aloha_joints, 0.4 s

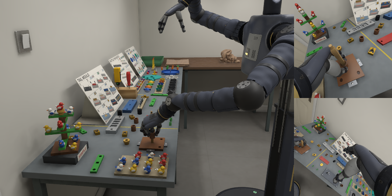R joints 116 53 -75 119 87 -98 64, 458 -196 1301, 0 0 -100, 100 0 0, 96, tips 15 -12 123, 21 106 124, 4 106 125, -13 107 122, -28 104 102. L joints 59 36 -85 86 46 -37 58, 592 85 860, -7 -32 -95, -98 20 0, 19, tips 15 -31 125, 24 -64 126, 6 -65 125, -10 -43 56, -22 -42 51. Torso joints 772. Base. Camera 651 1128 1374, -4 -95 -31, -100 5 -3
[1.022, 0.632, -1.481, 1.503, 0.811, -0.648, 1.015, 0.19, 0.015, -0.031, 0.125, 0.024, -0.064, 0.126, 0.006, -0.065, 0.125, -0.010, -0.043, 0.056, -0.022, -0.042, 0.051, 2.023, 0.932, -1.312, 2.070, 1.518, -1.715, 1.119, 1.00, 0.015, -0.012, 0.123, 0.021, 0.106, 0.124, 0.004, 0.106, 0.125, -0.013, 0.107, 0.122, -0.028, 0.104, 0.102, 0.772, 0.000, 0.000, 0.000]

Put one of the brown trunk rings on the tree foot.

[0.979, 0.606, -1.482, 1.443, 0.779, -0.601, 1.009, 0.04, 0.016, -0.042, 0.121, 0.023, -0.057, 0.123, 0.006, -0.059, 0.123, -0.010, -0.043, 0.056, -0.021, -0.042, 0.051, 2.023, 0.932, -1.312, 2.070, 1.518, -1.715, 1.119, 1.00, 0.015, -0.012, 0.123, 0.021, 0.106, 0.124, 0.004, 0.106, 0.125, -0.013, 0.107, 0.122, -0.028, 0.104, 0.102, 0.772, 0.000, 0.000, 0.000]
